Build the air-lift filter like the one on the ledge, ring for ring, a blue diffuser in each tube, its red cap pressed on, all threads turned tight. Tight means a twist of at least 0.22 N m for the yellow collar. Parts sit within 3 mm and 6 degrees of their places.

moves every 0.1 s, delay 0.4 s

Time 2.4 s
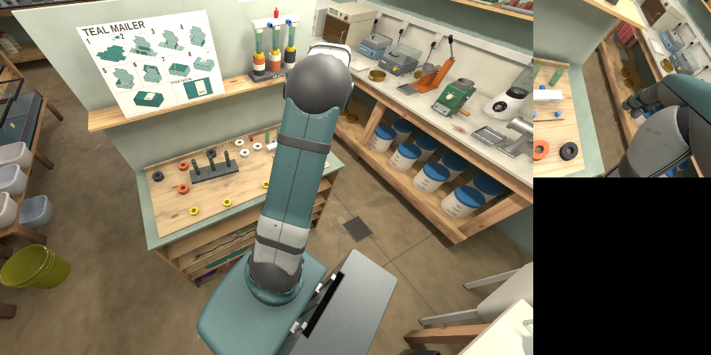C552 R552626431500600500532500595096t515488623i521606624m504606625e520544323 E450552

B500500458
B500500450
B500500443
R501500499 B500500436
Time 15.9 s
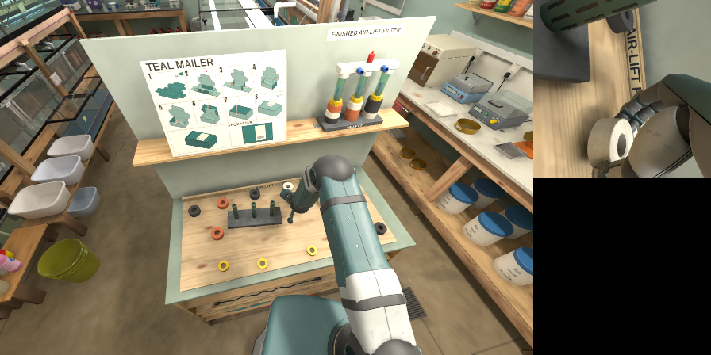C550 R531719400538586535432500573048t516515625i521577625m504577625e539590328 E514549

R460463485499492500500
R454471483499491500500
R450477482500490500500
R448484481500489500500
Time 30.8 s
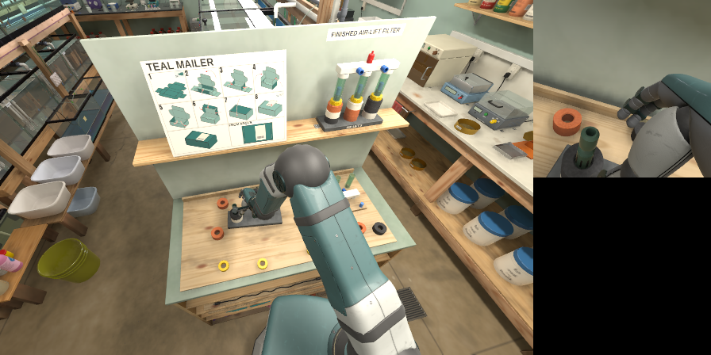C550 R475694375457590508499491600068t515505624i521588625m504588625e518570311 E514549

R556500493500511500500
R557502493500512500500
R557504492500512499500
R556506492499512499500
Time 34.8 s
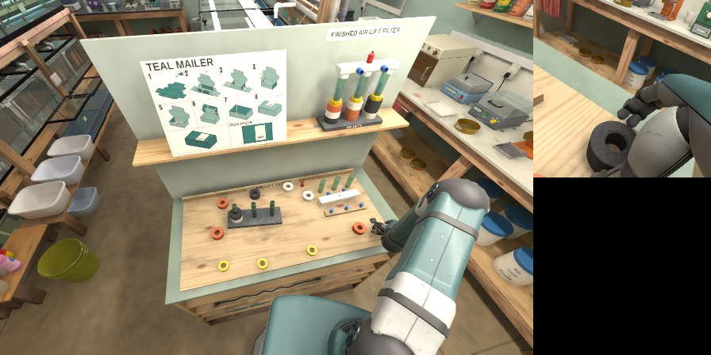C550 R633726364490590542591492541068t515505624i521588625m504588625e602596313 E514549

hold
Rt500512500i500488500m500488500
Rt500501500i500499500m500501500
Rt501514498i500492499m500498499
Rt502528495i499484497m500494498
Rt503534491i499478495m500489497
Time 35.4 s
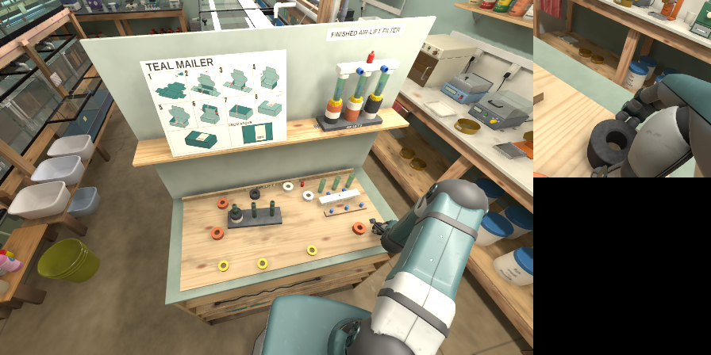C550 R633726364490590542591492541052t515513624i521580625m504580625e602596313 E514549

Rt503532492
Rt503535490i499474494m501486497
hold
hold
hold
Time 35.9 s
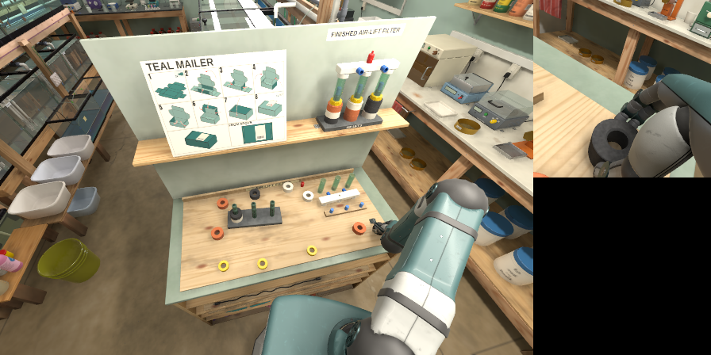C550 R633726364490590542591492541048t515516624i521579625m504579625e602596313 E514549

R497494500500499500500
R491482501500498500500
R480473502500496499500
R465470503500494500500
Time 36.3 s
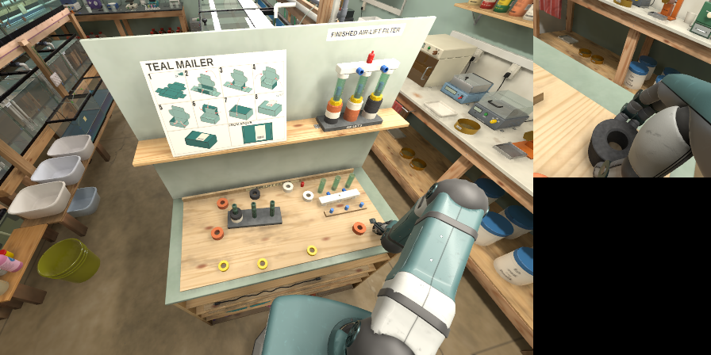C550 R633726364490590542591492541047t515516624i521578625m504578625e602596313 E514549

R454472504500492500500
R448475505500490500500t503534490i500476494m501488497
R446479505500490500500
R445481506500489501500
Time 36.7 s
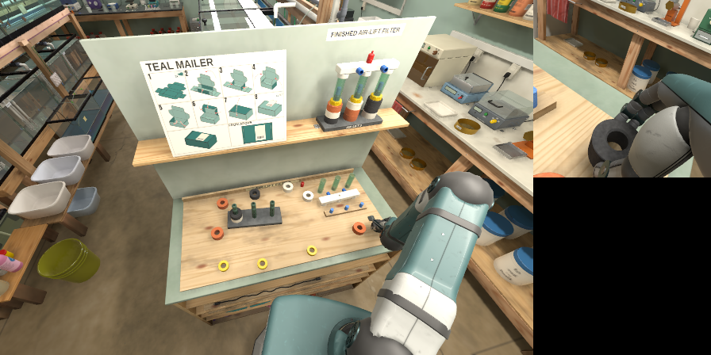C550 R627718364489590541589491544047t515516624i521578625m504578625e599590312 E514549

R444482506500489501500
R444483506500488500500
R443485506500488500500
R443485506500487500500
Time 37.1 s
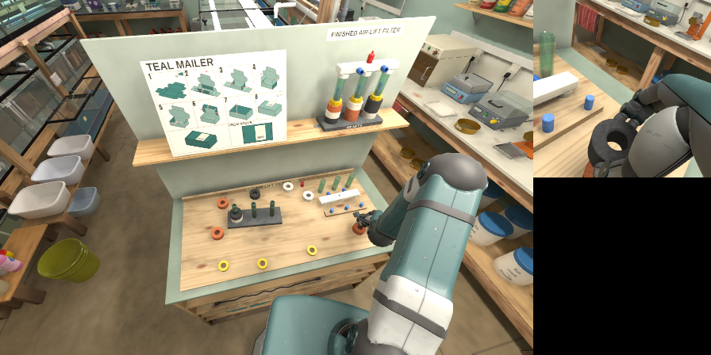C550 R606708365483590539582491556047t515516624i522578625m504578625e588579314 E514549

R443486506500487501500
R442486506500487501500
R442487505500487501500
R442487506500486500500
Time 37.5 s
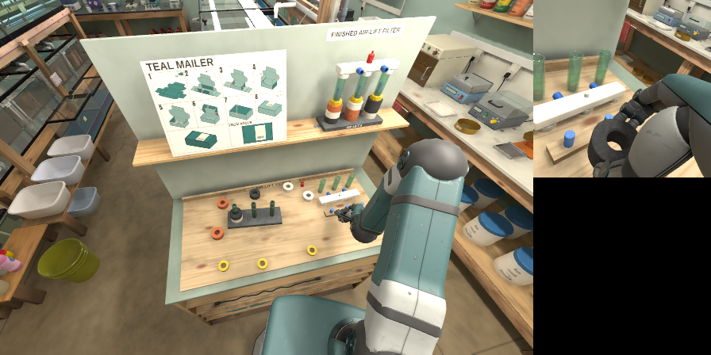C550 R583701367477590536572491569047t515516624i522578625m505578625e575571315 E514549

R442489505500486500500
R442489506500487501500
R442489506500487501500
R442489506500487500500
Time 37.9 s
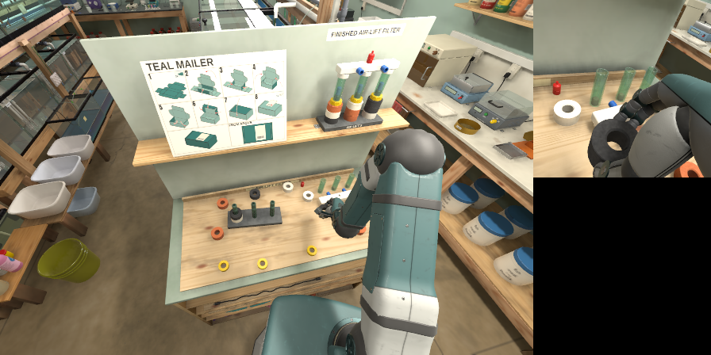C550 R560696369470590531557491581047t515516624i522578625m505578625e562566314 E514549

R442490505500487500500
R441491505500487501500
R441492505500487501500
R441493504500488500500
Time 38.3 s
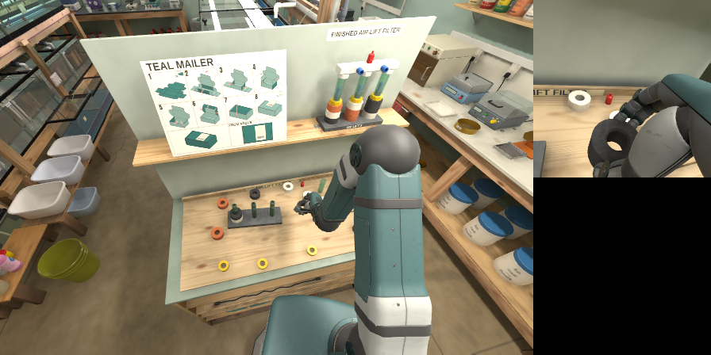C550 R537691371465590524541491591047t515516624i522577625m505578625e549562312 E514549

R442493505500488500500t504534490
R441494505500489501500
R441495504500489501500
R441497504500489500500
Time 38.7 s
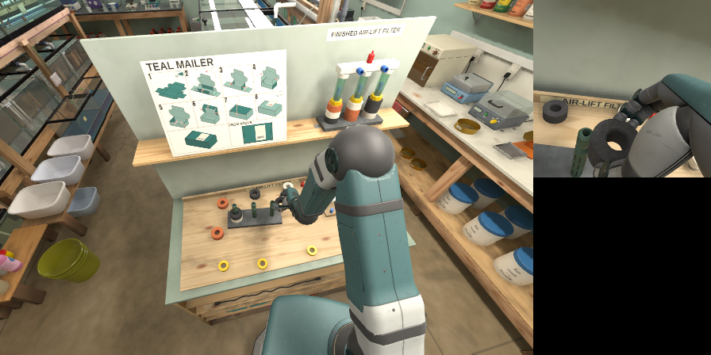C550 R510688373461591516521492597047t515516624i522578625m505578625e535560309 E514549

R443500504501490500500
R445503504501491501500
R453508503500493501500
R466513502500495500500
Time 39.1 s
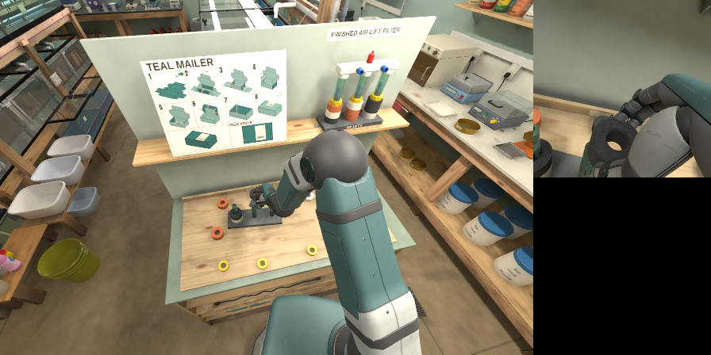C550 R489686374459591510507492599047t515516624i522578625m505578625e527561307 E514549

R481512501500497500500
R492506500t504535490i498476494
hold
hold
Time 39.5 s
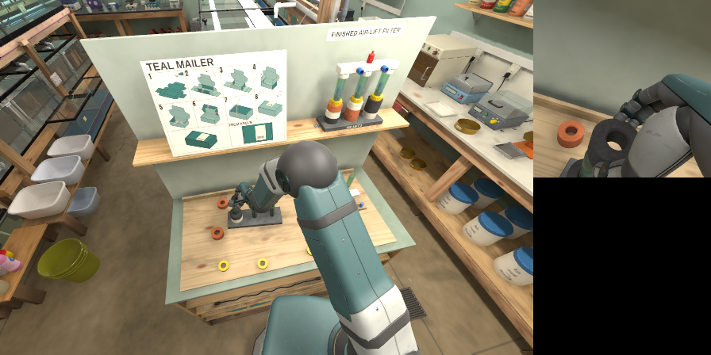C550 R468688376458590506495492600047t515516624i522578625m505578625e517566307 E514549

hold
R501500500
R502500499
R502504499
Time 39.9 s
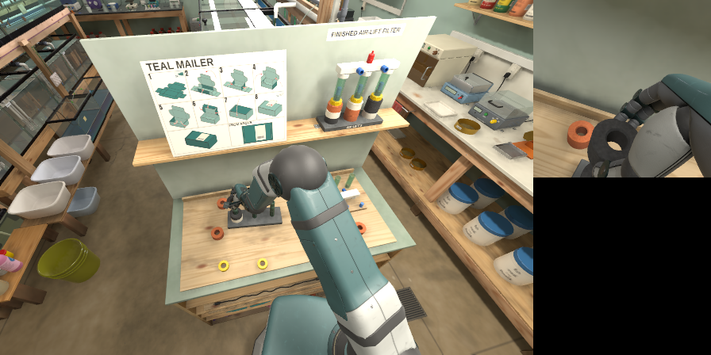C550 R465690376457590505493491599047t516516624i521578625m504578625e514570309 E514549

R501509499
R500514500
R500518500
R500524500
R501530500
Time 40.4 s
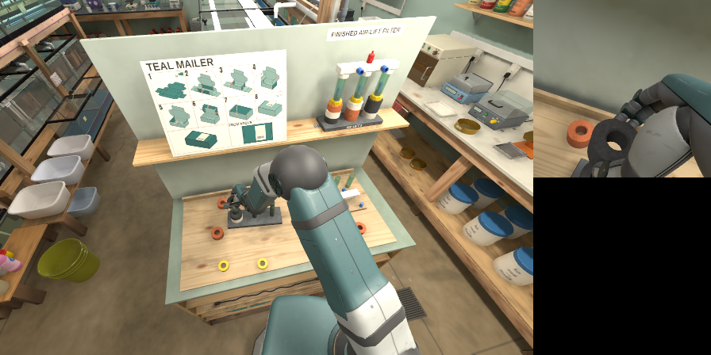C550 R465691376457590505493491599047t516516624i521578625m504578625e514570309 E514549

R501528500
R501520500
R501510500
hold
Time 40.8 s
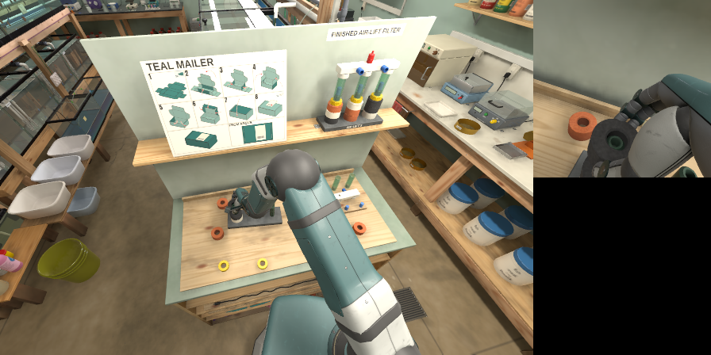C550 R465699376457590505493491599047t516516624i521578625m504578625e512576312 E514549

hold
hold
R500500500t501518497i499488498m500494499
Rt499500500i500499500m500499500
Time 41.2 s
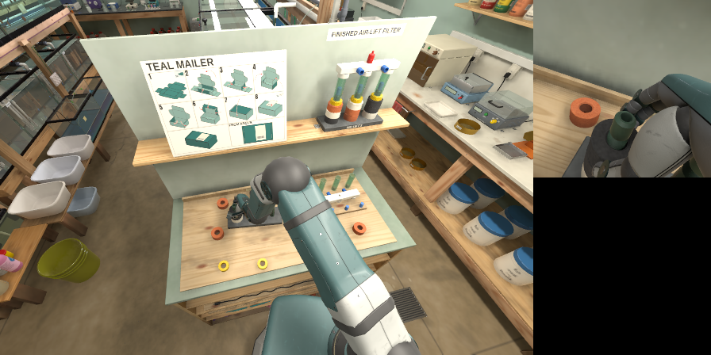C550 R465708376457590505493491599047t516515624i521578625m504578625e511583315 E514549

Rt500498500i500502500m500502500
Rt500496500i500504500m500504500
Rt500490500i500510500m500511500
Rt500489500i500513500m500512500
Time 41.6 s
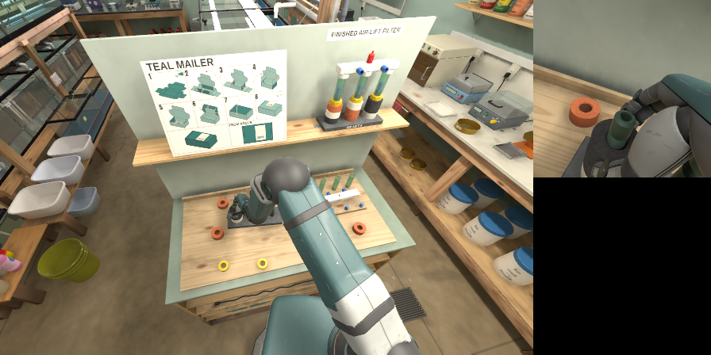C550 R465708376457590505493491599048t516515624i521578625m504578625e511583315 E514549

Rt499493500i500506500m500507500
Rt499499500m500501500
hold
hold
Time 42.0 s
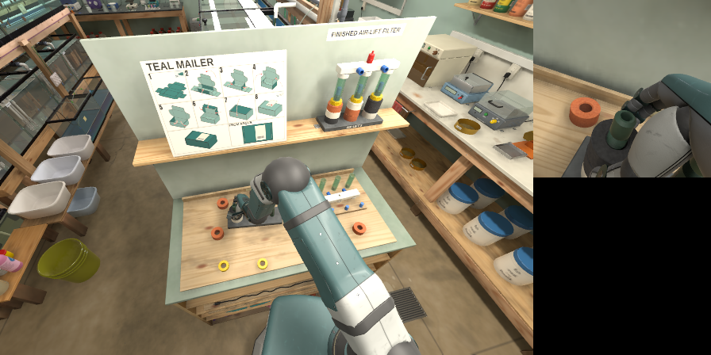C550 R465708376457590505493491599067t516506624i521588625m504587625e511583315 E514549

R500492500t500501500
R501478500
R509466498500501500500
R524460496500503500500
R539465494500506500500
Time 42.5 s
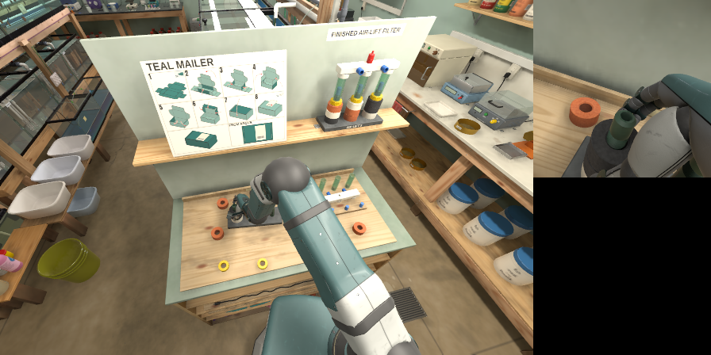C550 R465708376457590505493491599069t515504624i521589625m504589625e511582315 E514549

R549476492500508500500
R555487491500509500500
R558495491500510500500
R559500491500511500500
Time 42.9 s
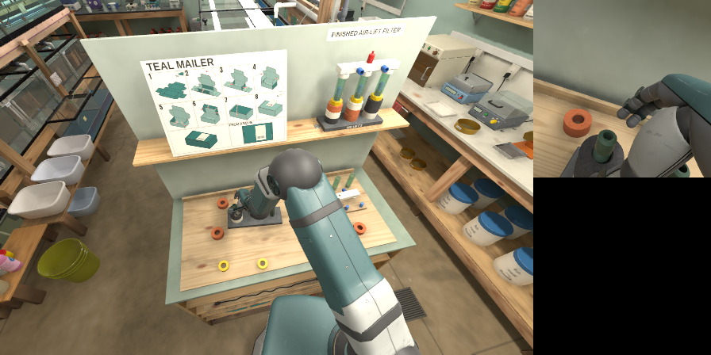C550 R470696375458590506495491600069t515505624i521589625m504588625e515572311 E514549

R559503492500511500500
R559506492499512500500
R559507492499512500500
R559509491500513499500
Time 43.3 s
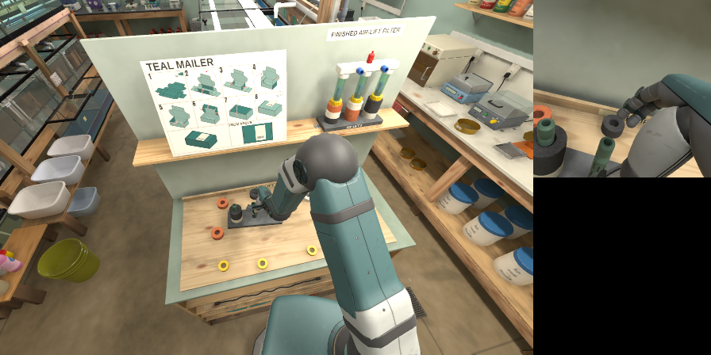C550 R491689372458590512508491599069t515505624i521589625m504588625e526563308 E514549

R560510491500513499500
R559511491500513499500
R559512491500514500500
R559513491500514500500
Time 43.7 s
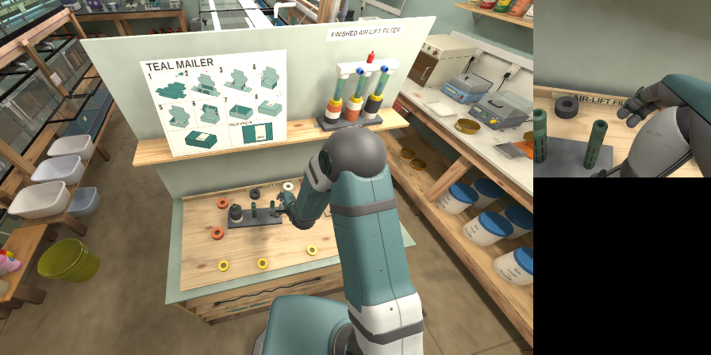C550 R518691368461590519527491596069t515505624i521589625m504588625e539562311 E514549

R559514491500514500500
R559514491500514499500
R559515491500514499500
R559515491500515500500
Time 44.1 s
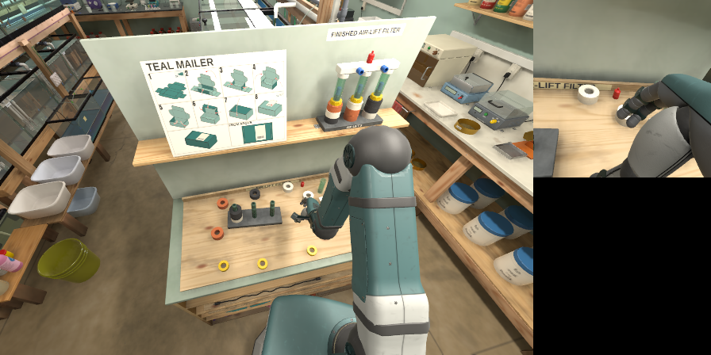C550 R539695365465590526543491590069t515505624i521589625m504588625e548564314 E514549

R558515491500515500500
R558516491500514500500
R558516491500514499500
R557517491500513499500
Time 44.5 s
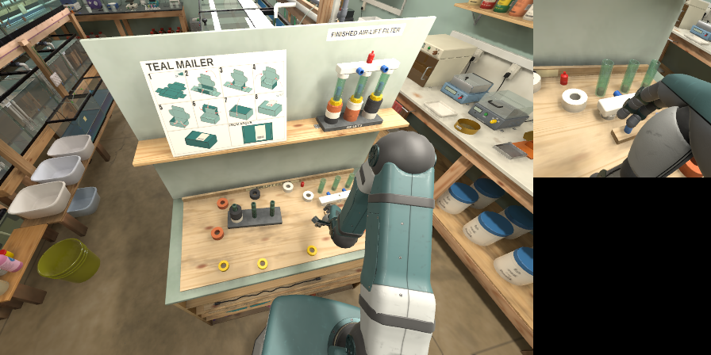C550 R566701362472590533562491578069t515505624i521589625m504588625e566571317 E514549

R556516490500513499500
R549515491500511500500
R539512493500509500500
R526508495500505500500
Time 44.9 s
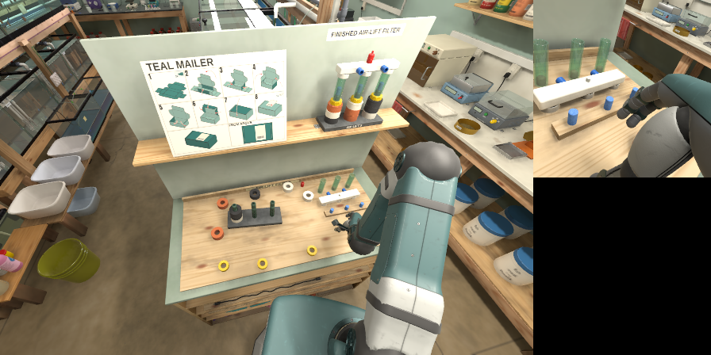C550 R586707359478590538575491565069t515505624i521589625m504588625e578576317 E514549

R513503497
hold
R501499499500500500500
hold
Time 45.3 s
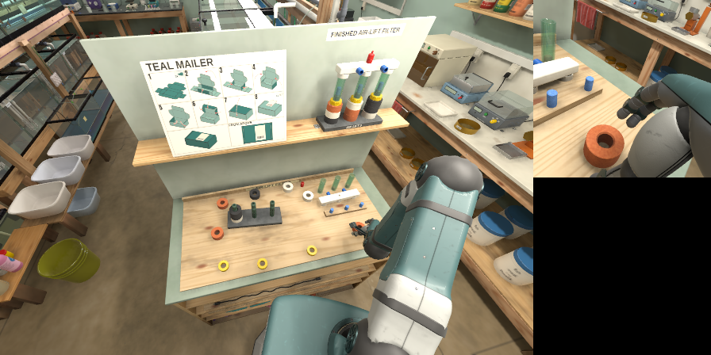C550 R605713356484590540585491552069t515505624i521589625m504588625e590582315 E514549

R501504504
R500511511500498500500
R500518517
R500522519500497500500
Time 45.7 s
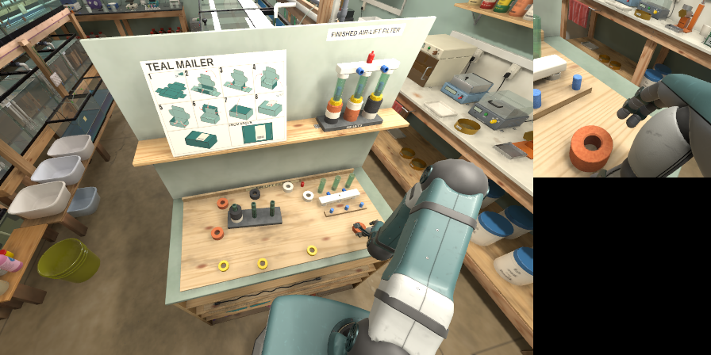C550 R609714356485590541586491550069t515505624i521589625m504588625e592583314 E514549

R500521515
R500518508
R500512503
hold
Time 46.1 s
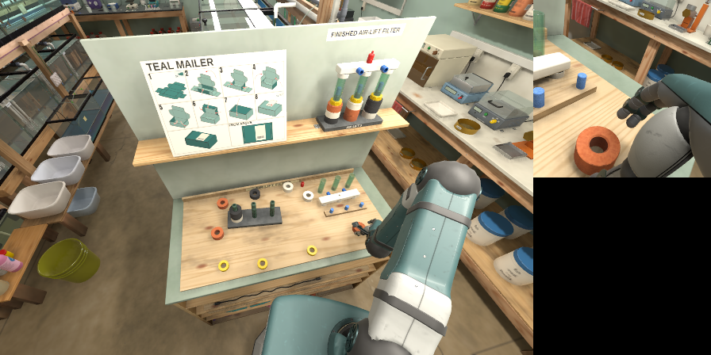C550 R609719360485590540585491552069t515505624i521589625m504588625e592589317 E514549

hold
hold
hold
Rt500506500i500494500m500494500
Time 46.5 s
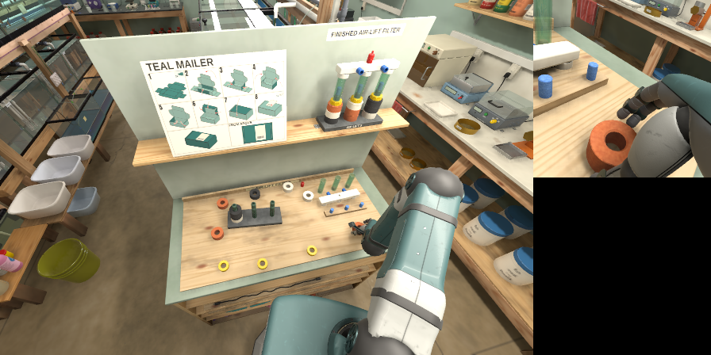C550 R609726364484590540584491553069t515505624i521589625m504588625e592595319 E514549

Rt500512500i500488500m500488500
Ri500488500m500488500
Rt500511500i500489500m500489500
Rt500499500i500499500m500500499
Rt501513499i499493499m500497499
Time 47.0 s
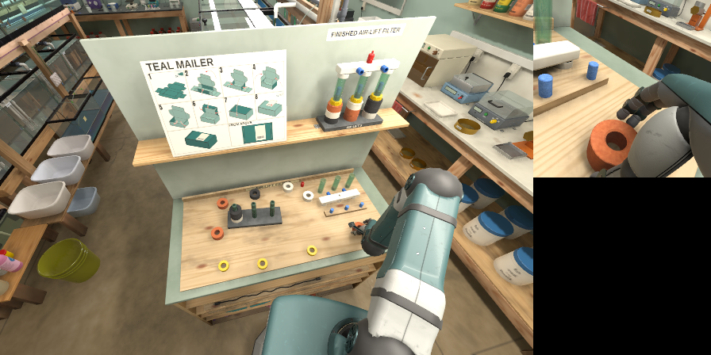C550 R609726364484590540584491553064t515507624i521586625m504586625e592595319 E514549

Rt502527495i499485497m500493498
Rt503537490i499478495m500489497
Rt502535491
Rt502536490i499475494m501486497
Rt502535490
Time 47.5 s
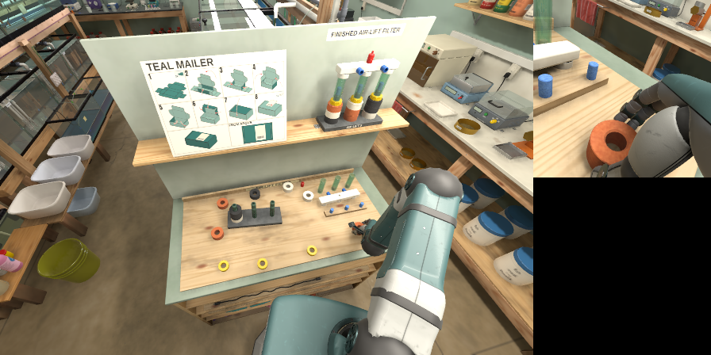C550 R609726364484590540584491553050t515513625i521578625m504578625e592595319 E514549

hold
R499498500
R493489501500498500500
R484478502500496500500
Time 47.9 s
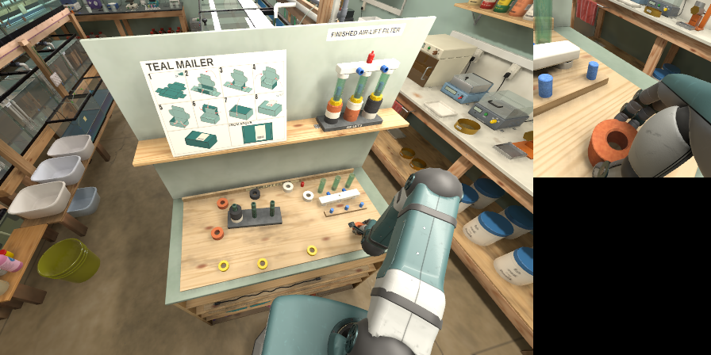C550 R609726364484590540584491553048t515515624i521578625m504578625e592595319 E514549

R469471504500493500500
R456471506500491500500t503534491i499476495
R449473507500489500500
R447475508500488500500
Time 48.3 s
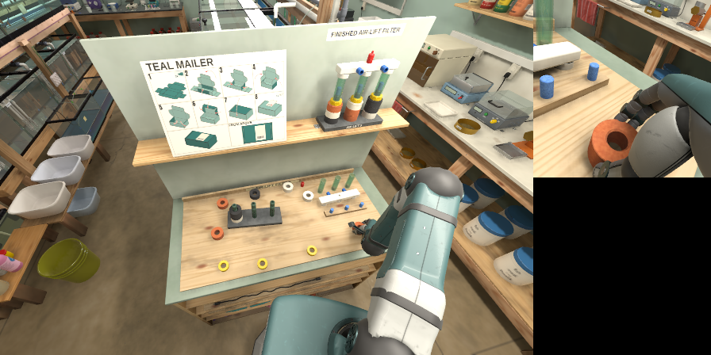C550 R608724364484590540584491554048t515515624i521578625m504578625e591593319 E514549

R445477508500487500500t503533492i499478495m500487497
R444478508500487501500t503532492
R443480508500487501500t502531492i499479495m500488497
R443481508500487501500m501488497
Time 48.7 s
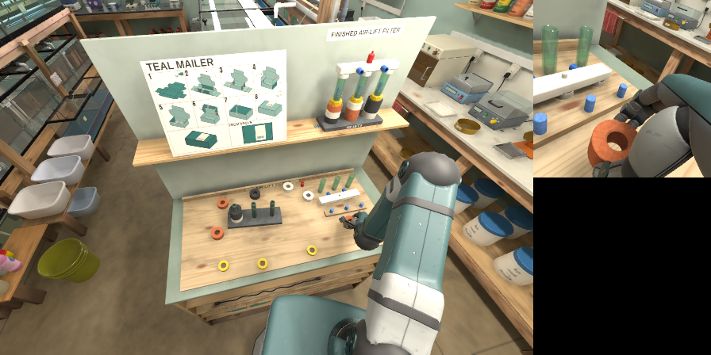C550 R592713366479590538576491564048t515515625i521577626m504578625e581581319 E514549

R443481508500487500500
R443481508500486500500
R442483508500486500500
R442484508500487501500
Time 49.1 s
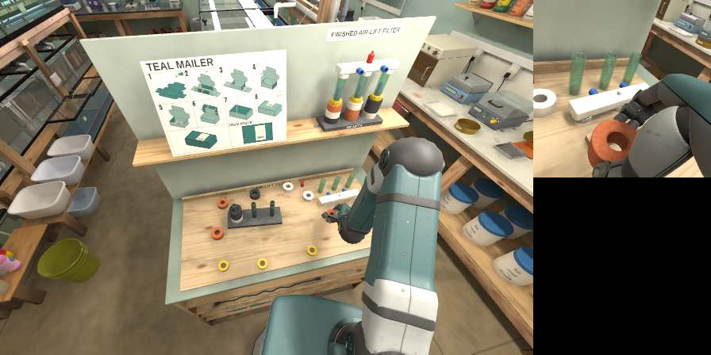C550 R570704368473590533564491577048t515515625i521577626m503577625e566572318 E514549

R441484508500487501500
R441484508500487501500
R441486507500487500500
R441488507500488500500
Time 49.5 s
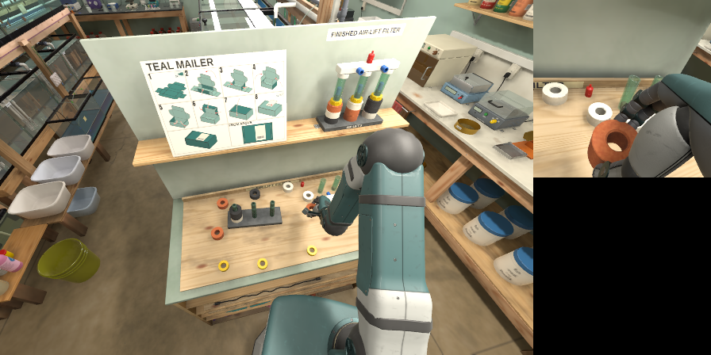C550 R547696371468591527547491588048t515515624i521577625m504577625e553566315 E514549

R441490508500488501500
R441491508500489501500
R442495507500489500500
R445500506500490500500
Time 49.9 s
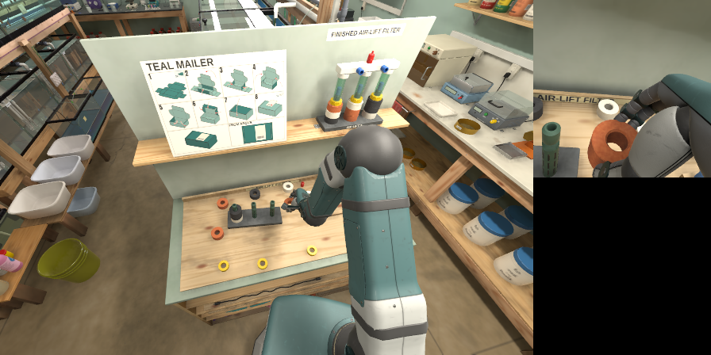C550 R520689374462591520528491596048t515515624i521577625m504577625e538561310 E514549

R458508504500492500500
R472513503501495501500
R487510501
hold
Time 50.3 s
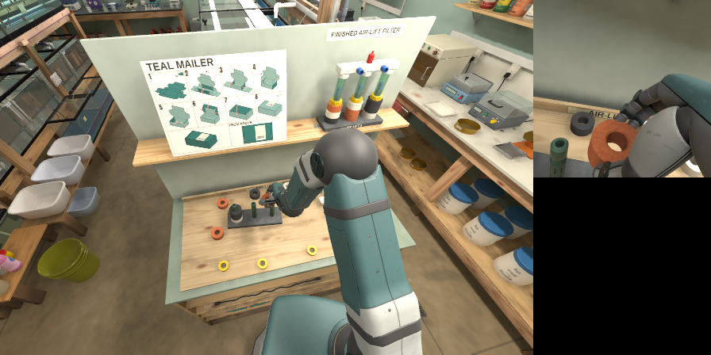C550 R496687377460591513512491599048t515515624i521577625m504577625e528563309 E514549

R500500499500500500500
hold
hold
R500505500
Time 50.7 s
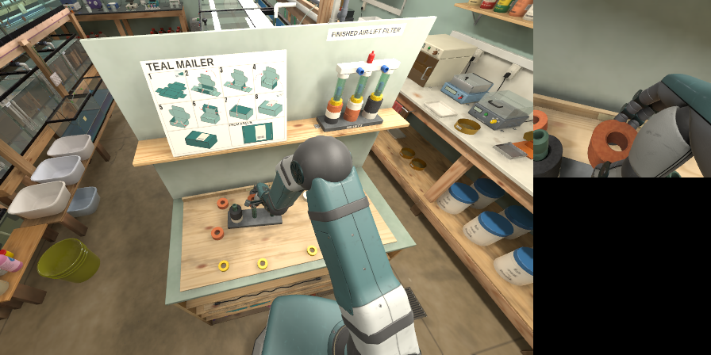C550 R486690378458590511506491599048t515515624i521577625m504577625e524567311 E514549

R500510500
R500516500
R500522500t504532492
R500533500
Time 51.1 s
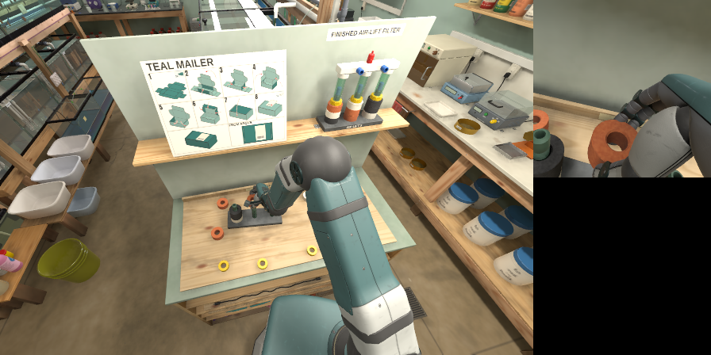C550 R486691378458590511506491599048t515515624i521577625m504577625e523567311 E514549

R501541500
R501544500
R501542500
R501533500
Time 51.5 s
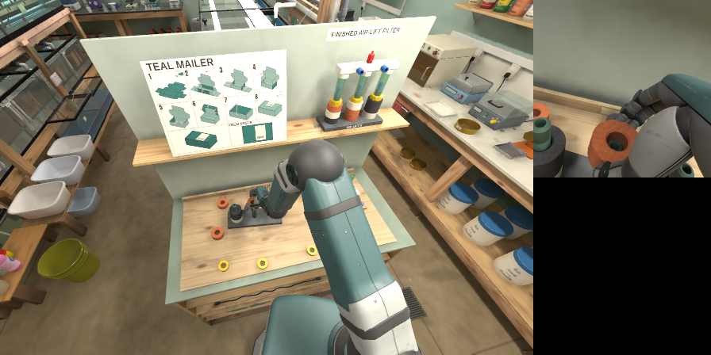C550 R486697378458590511506491599048t515515624i521577625m504577625e522572314 E514549

R501522500
R501511500
hold
R500500500
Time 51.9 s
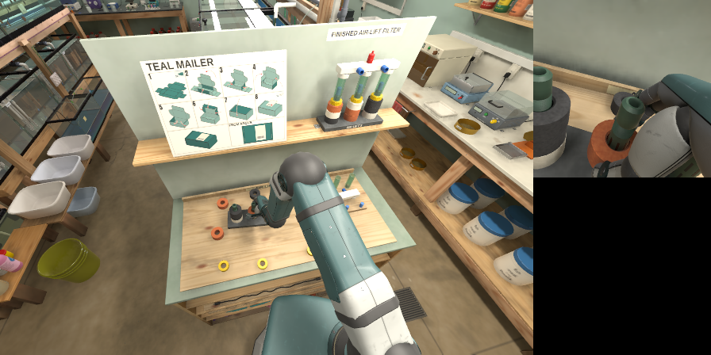C550 R486715378458590511506491599048t516514625i521577625m504577625e519586321 E514549

hold
Rt501525495i500484497m500491498
Rt500509499i500495499m500497499
Rt500499500i500501500m500501500
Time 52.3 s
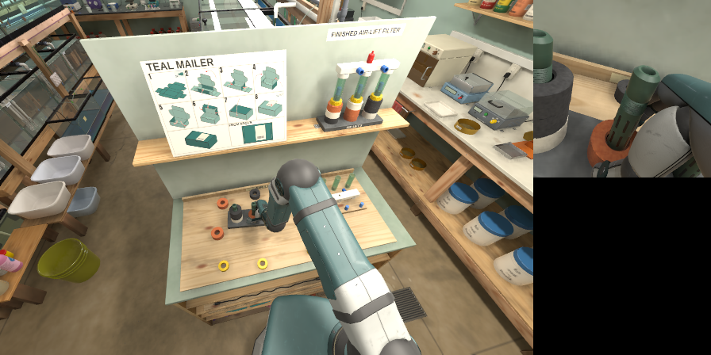C550 R486721378458590511506491599048t516514625i521577625m504577625e518592323 E514549

Rt500497500i499503500m500503500
Rt500495500i500505500m500505500
Rt500489500i500512500m500513500
Rt499491500i500510500m500509500
Rt499496500i500505500
hold
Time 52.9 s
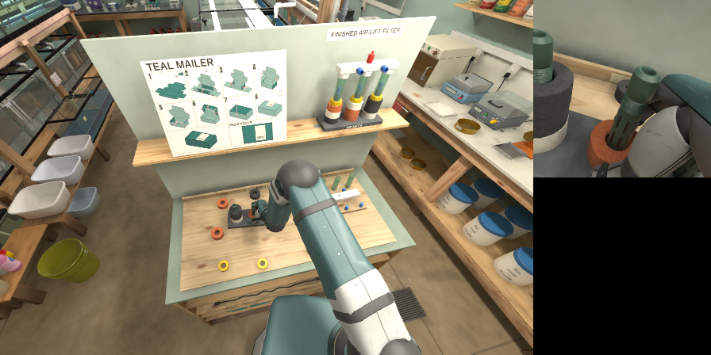C550 R486721378458590511506491599054t516511625i521581626m504580625e518592323 E514549

Rt500502500m500499500
R500497500i500499500
R500486500
R500472500
R498457498500499500500
